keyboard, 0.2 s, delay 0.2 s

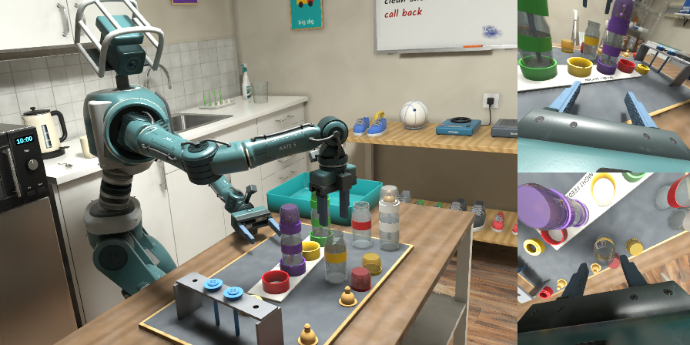R 145 442 1057, -2 100 -1, 80 2 60, 58. L -25 566 1252, 44 19 -88, -89 -2 -45, 80. Base. Camera 1421, -2 29 96, 100 8 0

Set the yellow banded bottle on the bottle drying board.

R> d1 f20
